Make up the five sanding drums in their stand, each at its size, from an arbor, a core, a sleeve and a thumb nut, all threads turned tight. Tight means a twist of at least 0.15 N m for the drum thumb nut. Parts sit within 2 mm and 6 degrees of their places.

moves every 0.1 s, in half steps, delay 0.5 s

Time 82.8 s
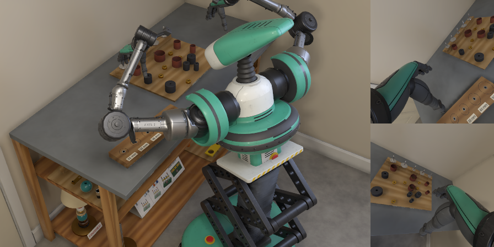C542 R535754700501600499440501580096t515488623i521606624m504606625r487607622l472604602e624747684 L455754615500600501560501420096t515512623i521394624m504394625r487393622l472396602e445750526

hold
Rm500498500
Ri498500500m500481499r500489501l500498501
Ri496500500m500456485r500458494l502476507
Ri495500500m502444462r502436467l506446496
Rm502458456r503448447l507438468
Ri498500500m502481468r502475456l504461454
Rl502488462
Rm500498493
Ri499499500m500500495r500501495l501500494
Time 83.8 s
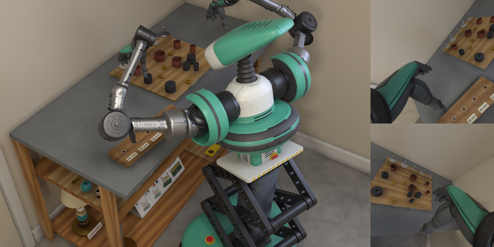C542 R535754700501600499440501580086t515488623i518605624m504574618r487579621l473590608e624747684 L455754615500600501560501420096t515512623i521394624m504394625r487393622l472396602e445750526

R500498500t500506501i499494501
Rt500511501i500489501l500500499
Rt500512501i500486501
Rt500513500i500487500
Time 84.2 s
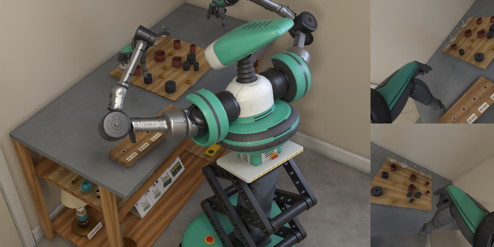C542 R535754700501600499440501580071t515488623i516605624m506544579r490539571l478539563e624747684 L455754615500600501560501420096t515512623i521394624m504394625r487393622l472396602e445750526

R501498498t500513500i500487500
Rt500513500i500488500
Rt500513500i500487500
Rt500512500i500488500
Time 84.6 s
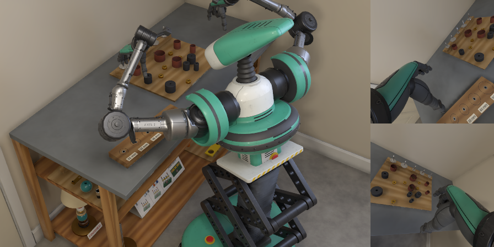C542 R535754700501600499440501580059t515496624i515596625m506544574r490540567l479539560e624747684 L455754615500600501560500420096t515512623i521394624m504394625r487393622l472396602e445750526

Rt500510500i500488500
Rt500509500i500495500
Rt500508500i500495500 B500499502
Rt500503499i500494499r500500499l500500499 B498498506
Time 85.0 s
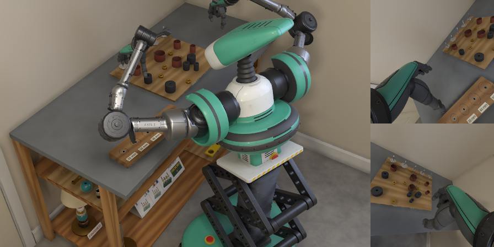C542 R535754700501600499440501580036t515511624i515580625m506544574r490540567l479539560e624747684 L455754615500600501560500420096t515512623i521394624m504394625r487393622l472396602e445750526

Rt501514496i502481495m500500497r500500497l500500498 B497496513
Rt500501500i500498500m501500500r500500499l501500500 B495493520
R501498498t501512497i502491497m500500499r500500499l501500499 B494490527
Rt499495502i498510503m500500502r500500501l500500501 B492488533
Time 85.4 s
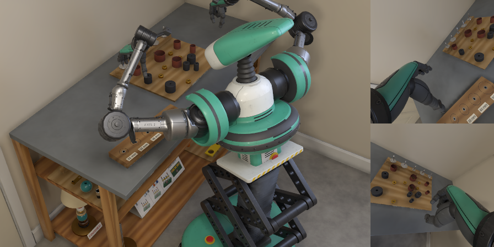C542 R535754700501600499440501580018t515523624i515569625m506544574r490540567l479539560e624747684 L455754615500600501560500420096t515512623i521394624m504394625r487393622l472396602e445750526

Rl500500501 L503498500 B490486539
Ri498509502 B489484545
B488481551
Ri500501500 B487479557
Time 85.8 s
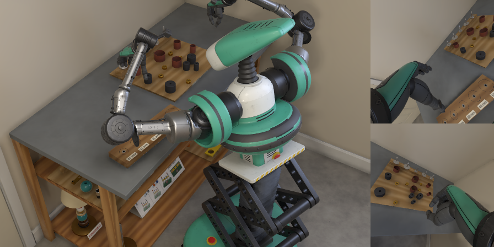C542 R532754698501600499437501577004t516531623i516559624m507544573r490540565l479539559e622747686 L455754610500600501564500423096t515512623i521394624m504394625r487393622l472396602e449750522

B485477562
B484476567
B484474571
B483473575
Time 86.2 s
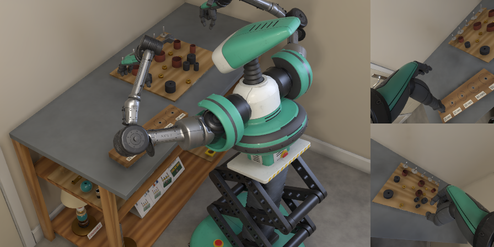C542 R524754693501600499428501570011t515528624i515565625m506544574r490540566l479539559e615747691 L458754597500600501572500431096t515512623i521394624m504394625r487393622l472396602e461750510

B482471579
B482470582
B481469584
B481468586
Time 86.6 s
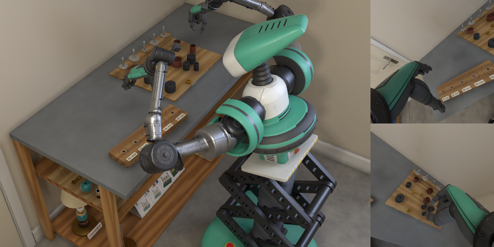C542 R513754684501600499417501555012t515527624i515566626m506544574r490540566l479539560e603747698 L466754577500600501584500445096t515512623i521394624m504394625r487393622l472396602e483750492

B480468588
B480467590
B480467590
B480467590
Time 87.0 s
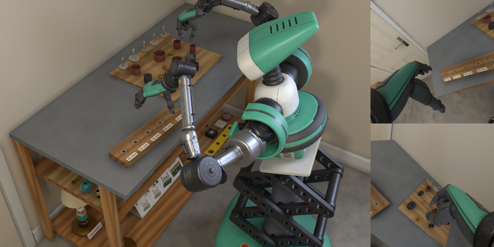C542 R501754669501600500406501535012t515527624i515566626m506544574r490540566l479539560e586747703 L479754555500600501594501466096t515512623i521394624m504394625r487393622l472396602e515750476

B480467589
B480467588
B481468587
B481469585
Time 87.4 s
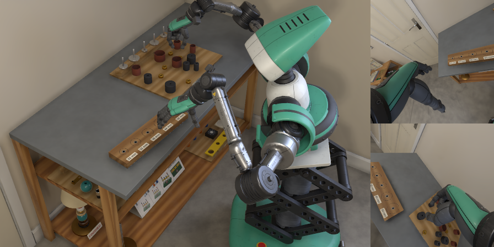C542 R493754650501600500401501510012t515527624i515566626m506544574r490540566l479539560e567747705 L500754534500600500600500490096t515512623i521394624m504394625r487393622l472396602e554750467

B481470582
B482471579
B483472576
B484473573
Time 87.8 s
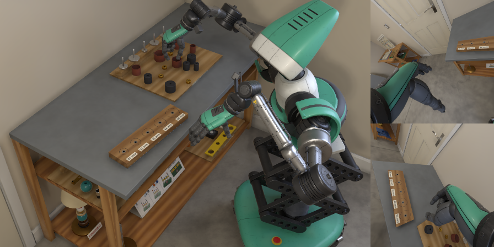C542 R489754630501600500401501485012t515527624i515566626m506544574r490540566l479539560e547747701 L526754520499600500599501516096t515512623i521394624m504394625r487393622l472396602e595750468

B484475568
B485477563
B486479558
B488481553
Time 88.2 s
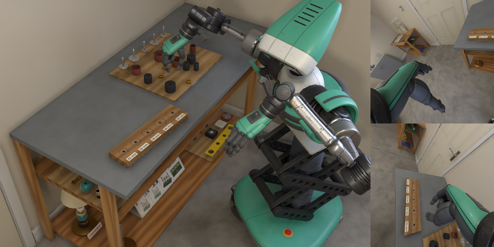C542 R491754611501600500407501462012t515527624i515566626m506544574r490540566l479539560e530747694 L552754512499600500592501538096t515512623i521394624m504394625r487393622l472396602e632750479

B489484547
B491486540
B492488534
B493490528
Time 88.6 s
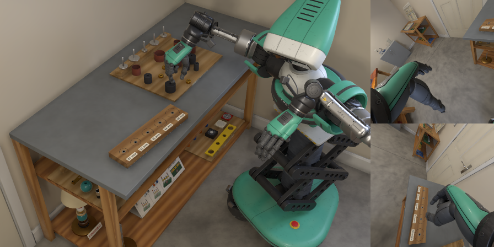C542 R495754596501600501416501445012t515527624i515566626m506544574r490540566l479539560e517747684 L574754511499600500583501555096t515512623i521394624m504394625r487393622l472396602e660750494

B494492522
B496494515
B498497508
hold
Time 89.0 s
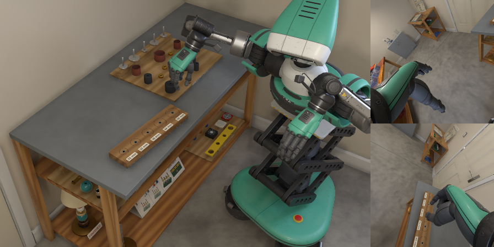C542 R500754586501600501424501435012t515527624i515566626m506544574r490540566l479539560e510747676 L589754512499600500575501566096t515512623i521394624m504394625r487393622l472396602e677750507

hold
hold
hold
hold
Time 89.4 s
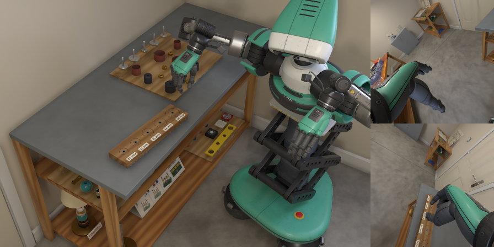C542 R502754583501600501428501431012t515527624i515566626m506544574r490540566l479539560e506747672 L596754514499600500572501570096t515512623i521394624m504394625r487393622l472396602e685750515

hold
R501500498498500499500
R504504495496500495500
R506506489494498491500
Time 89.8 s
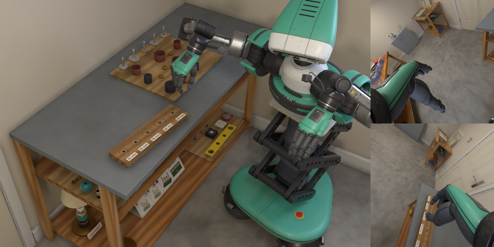C542 R502754582501600501428501430012t515527624i515566626m506544574r490540566l479539560e506747672 L596754514499600500571500570096t515512623i521394624m504394625r487393622l472396602e685750515

R508508486490498487500
R509508482486500485500
R511510478483500480500e496526499
R514510475482500474500
R516510472480500470500
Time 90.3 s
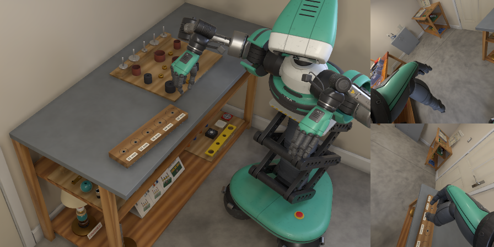C542 R502754582502600499428501430012t515527624i515566626m506544574r490540566l479539560e506747672 L596754514499600500571500570096t515512623i521394624m504394625r487393622l472396602e685750515

R516506472477502468500e498530506
R517504470473502462500e498536509
R516502472471504458500e500536510
R512498471469508455500e500540513
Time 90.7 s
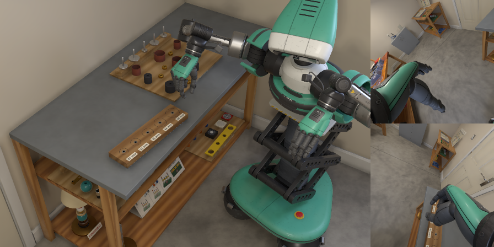C542 R505756578513599491429503430012t515527624i515566626m506544574r490540566l479539560e506750673 L596754514499600500571501570096t515512623i521394624m504394625r487393622l472396602e685750515

R506490472467510451500e502542514
R501486476467512448500e504544515
R492478481466514442500e507542520
R482474487464516438500e509542522
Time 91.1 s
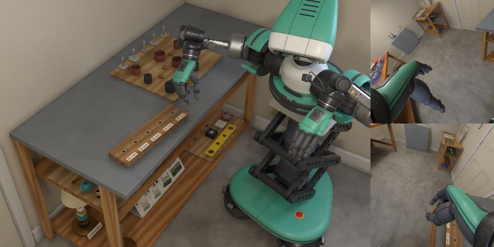C542 R509757571535590475429508430012t515527624i515566626m506544574r490540566l479539560e505757673 L596754514499600500571501570096t515512623i521394624m504394625r487393622l472396602e685749515

R469470492463520435500e511542526
R457470498465522434500e512542527
R441466506463524433500e516540529
R425468517461528431500e519536534
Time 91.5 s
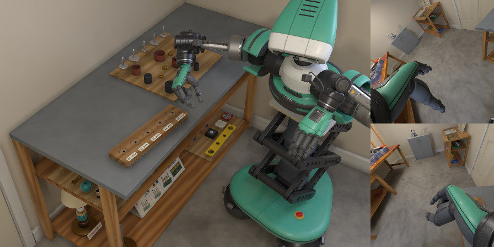C542 R511755564559566454429516432012t515527624i515566626m506544574r490540566l479539560e505765676 L596754514499600500571500570096t515512623i521394624m504394625r487393622l472396602e685750515

R412472527461530429500e523534537
R401476539462532427500e523530537
R389482552461534426500e524526538
R377494565459536427500
